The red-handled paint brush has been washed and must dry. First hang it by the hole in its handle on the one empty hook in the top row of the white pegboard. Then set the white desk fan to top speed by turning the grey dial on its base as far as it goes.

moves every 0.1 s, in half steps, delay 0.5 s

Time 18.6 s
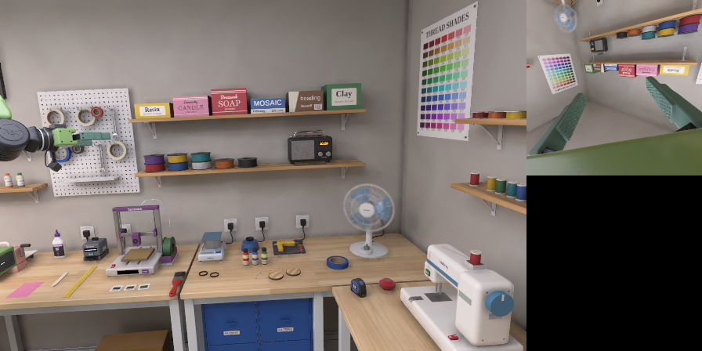C511 R365517514556507583418517554104e262420474

hold
B504500505
B516500518
B531500534
B543499548
B551498557
B554496560
B551493557
B542492548
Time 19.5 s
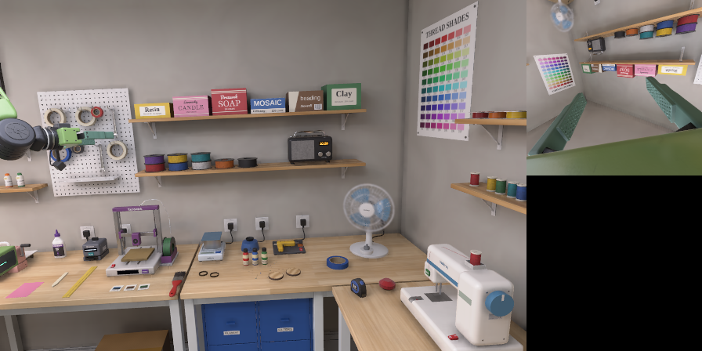C511 R367517519553507585416518551104e264420475

B530493535
B515496518
hold
hold
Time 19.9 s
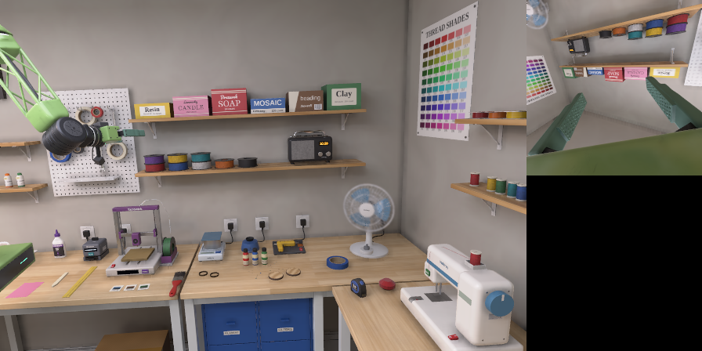C511 R381517545538507592408517536104e286420484

hold
hold
hold
hold
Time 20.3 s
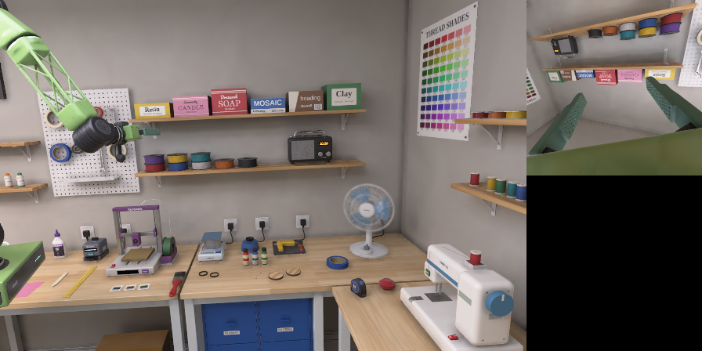C511 R387517558529507595406517528104e299420490

hold
hold
hold
R500504500500500500460
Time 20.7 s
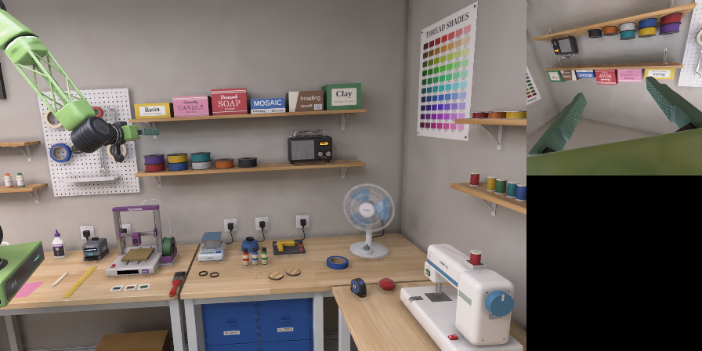C511 R386517557530507595406517528104e299420490

R499520504497500503460
R501544510494502506460
R504572518491502510460
R504594522488502513470
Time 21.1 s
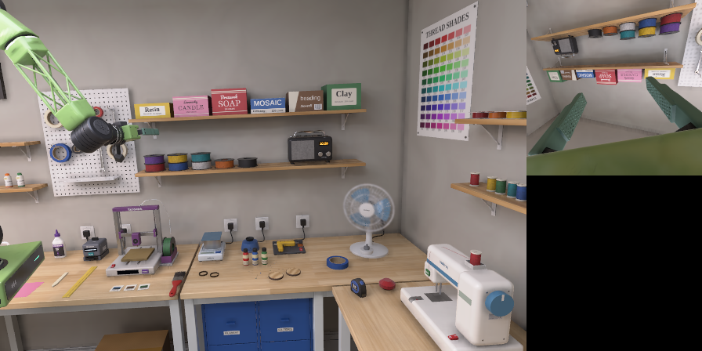C511 R386517557530507595406517528104e299420490

R502606523486500514500
R502608523483500512500
R502610523481500513500
R500610525481500513500
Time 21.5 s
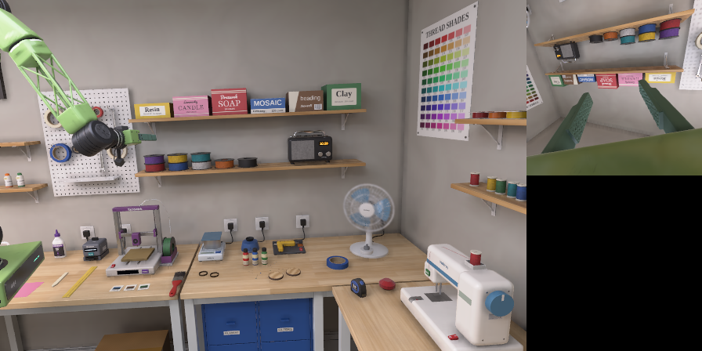C511 R386524559530511595405515529071e302420491

R500610525483498512500
R502610523483496512500
R501610521481496511500
R499608522480496509500
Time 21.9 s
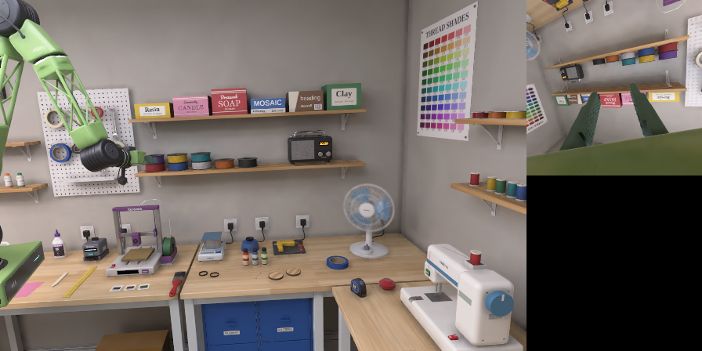C511 R387547564529524593404509528048e319425496

R498608524480496509500
R500610523480494509500
R499610522479492507500
R499608522480492505500
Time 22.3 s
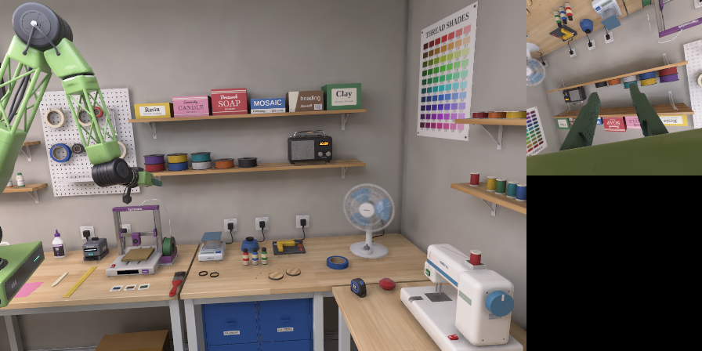C511 R387571569524538589403504525048e339434504

R499608522480492505500
R499608522480492505500
R499608522480492505500
R499608522480492505500
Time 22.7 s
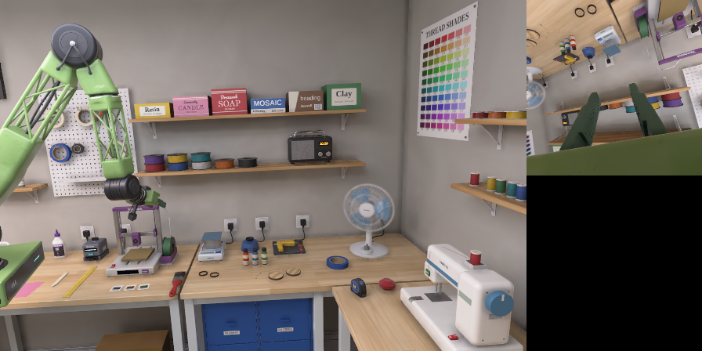C511 R387595574518552583402501521048e357446514

R501606521482490502500
R500606519482490502500
R501606521483490500500
R499606522483490500500
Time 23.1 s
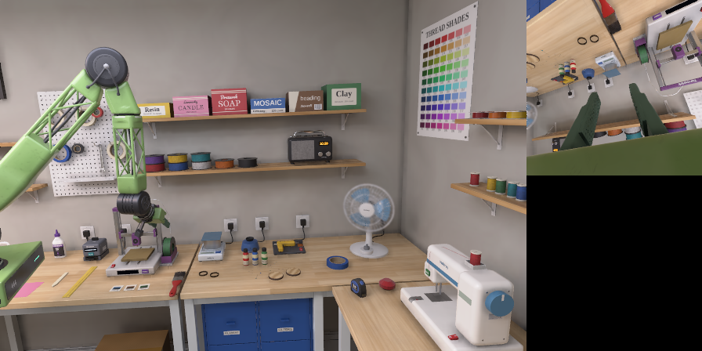C511 R387622579510566575401499514048e376465530

R499606522483490500500
R498604520483488500500
R500602519483488500500
R502592518485490499500
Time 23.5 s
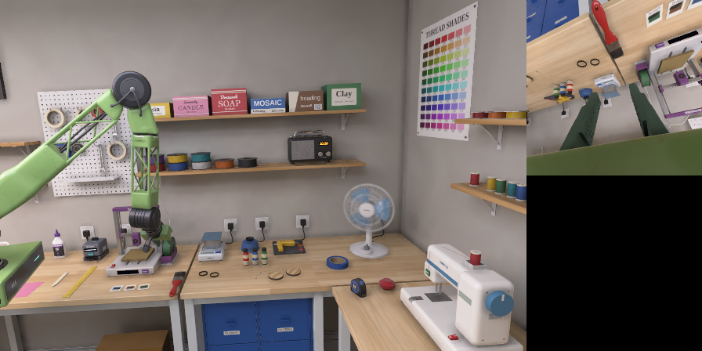C511 R387642583504574567400499507048e385478540

R500570513489492500500
R499546509493494498500
R501522504
hold
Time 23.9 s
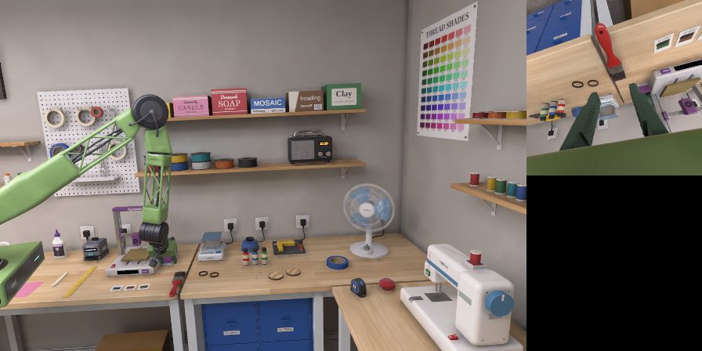C511 R387666588499582558400500498048e393496553

hold
hold
R500516500500500500495
R501534497
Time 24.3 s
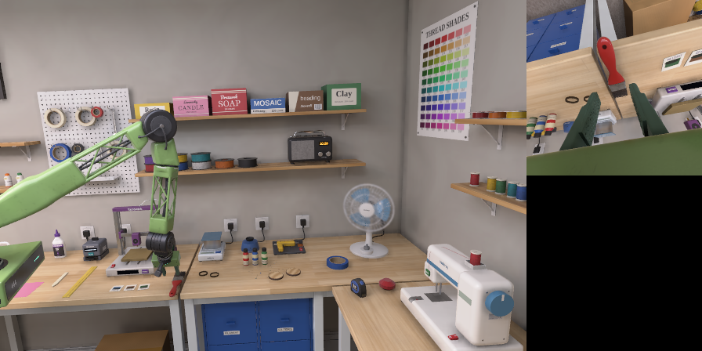C511 R387679591496586551400500493048e397509562

R501552497500502500500
R501562496
R501558497
R502548499
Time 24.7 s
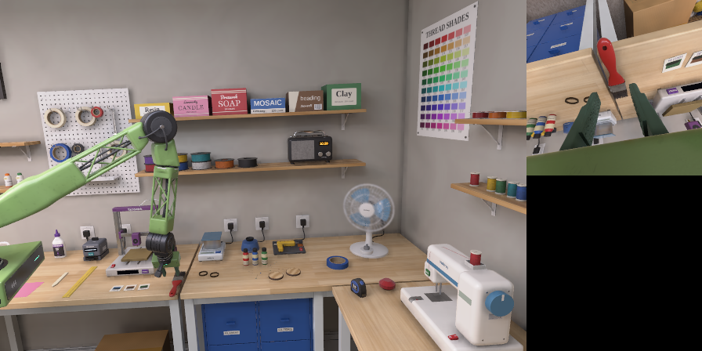C511 R387680591497586551400500493048e397510563

R500536500
R501528502
R499524504
R499520504
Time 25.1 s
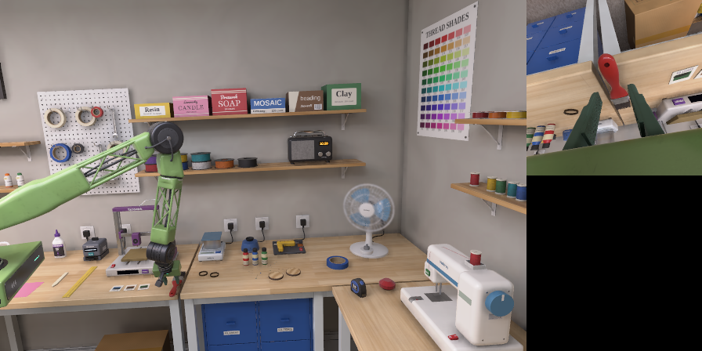C511 R387692590497586551400500494043e402521565

R501512502
hold
hold
R498500501500500500460
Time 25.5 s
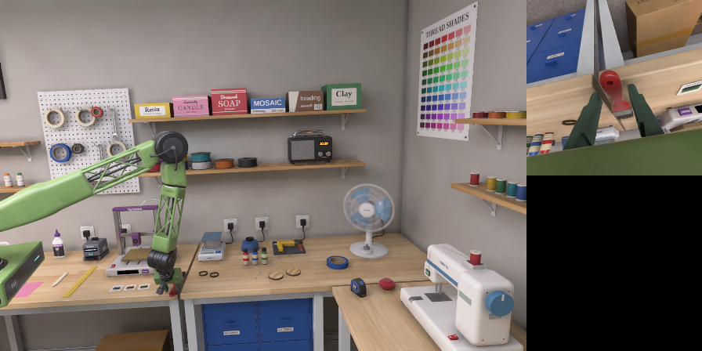C511 R387699590497586551400500494043e405530567

R500500500500500500460
R500500500500500500460
hold
hold
